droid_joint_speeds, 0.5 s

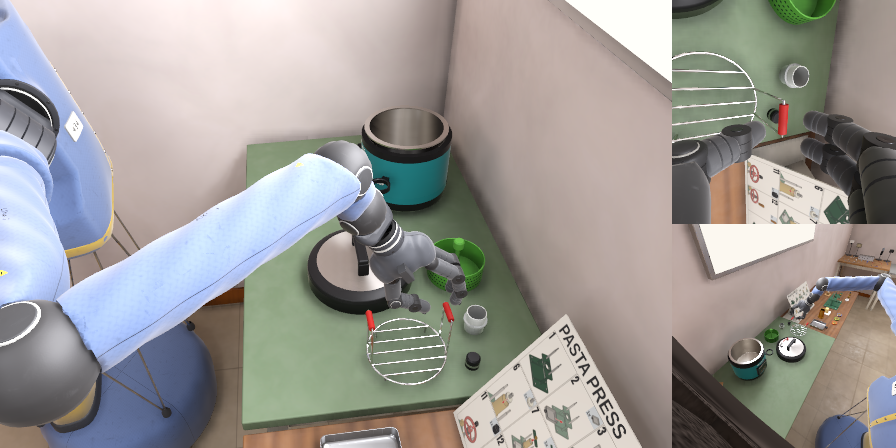R joints 126 79 -123 114 -66 -16 132, 746 -604 169, 52 -10 -85, 83 -17 53, 36, tips 0 -30 176, 15 29 178, -15 29 179. Torso joints 577. Base. Camera 393 -1173 916, 21 72 -66, 95 -31 -3

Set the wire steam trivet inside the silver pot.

[-0.13, -0.04, -0.02, -0.08, 0.15, -0.03, -0.05, 0.91, 0.000, 0.020, -0.006, 0.000, -0.017, -0.004, 0.000, -0.016, -0.004, 0.000, 0.000, 0.000, 0.000]
